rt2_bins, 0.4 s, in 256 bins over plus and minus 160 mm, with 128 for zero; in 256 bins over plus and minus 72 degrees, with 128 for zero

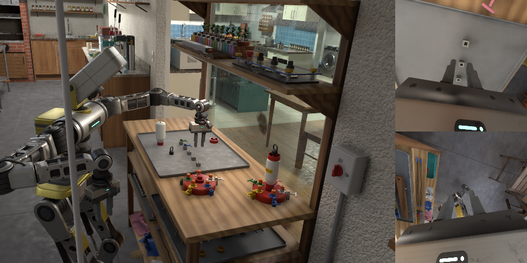R 297 -362 101, 0 0 -100, -50 -87 0, 37. L 527 325 115, -2 -1 -100, -90 -43 2, 26. Base. Camera 736 -1314 796, -12 93 -35, 99 15 5

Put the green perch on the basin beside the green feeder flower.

0 128 128 128 128 128 128 170 98 181 126 130 141 184 196 128 128 128
